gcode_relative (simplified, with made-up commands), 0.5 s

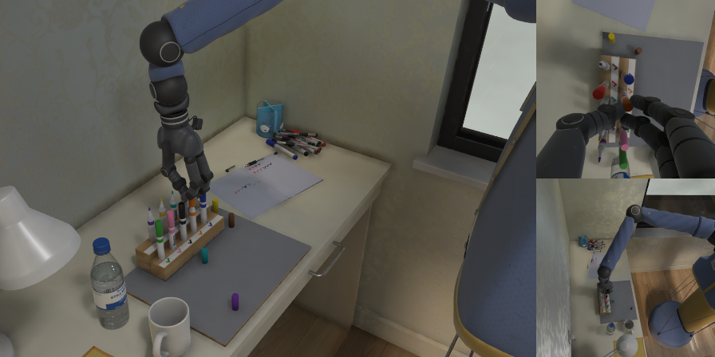R 808 -180 171, -10 -4 -99, -99 6 10, 0, tips 0 -12 176, 15 15 179, -15 2 174. Base. Camera 151 670 922, 39 -74 -56, -87 -48 3

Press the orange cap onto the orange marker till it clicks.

G91 G1 X-0.7 Y0.2 Z-18.2
